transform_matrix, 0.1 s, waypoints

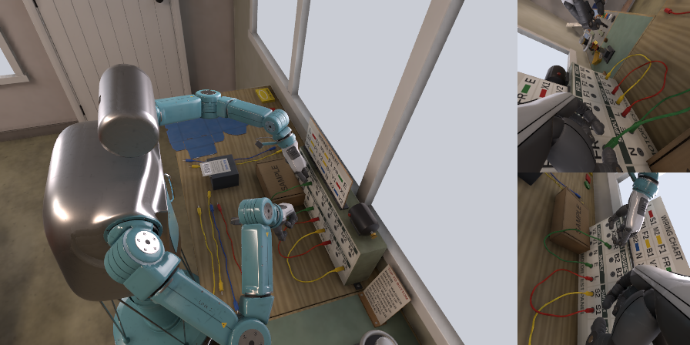R 473 -159 972, 27 -26 -93, 70 71 0, 7, tips 18 31 107, 18 63 108, 6 44 74. L 603 68 941, 35 3 -94, -17 99 -3, 13, tips 18 -27 106, 17 -67 107, 6 -44 73. Base. Camera 208 -641 1800, 22 65 -73, 96 -29 3
right matrix: -0.660 0.701 0.269 0.473 0.649 0.713 -0.264 -0.159 -0.377 0.000 -0.926 0.972; gripper: 0.007; thumb: 0.018 0.031 0.107; index: 0.018 0.063 0.108; middle: 0.006 0.044 0.074
left matrix: -0.922 -0.168 0.350 0.603 -0.166 0.985 0.035 0.068 -0.350 -0.026 -0.936 0.941; gripper: 0.013; thumb: 0.018 -0.027 0.106; index: 0.017 -0.067 0.107; middle: 0.006 -0.044 0.073
base: 0.000 0.000 0.000

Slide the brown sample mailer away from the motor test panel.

right matrix: -0.660 0.701 0.269 0.472 0.650 0.713 -0.265 -0.159 -0.378 0.000 -0.926 0.972; thumb: 0.018 0.032 0.106
left matrix: -0.875 -0.386 0.293 0.597 -0.384 0.921 0.068 0.092 -0.296 -0.053 -0.954 0.929; thumb: 0.018 -0.028 0.106; middle: 0.007 -0.044 0.073
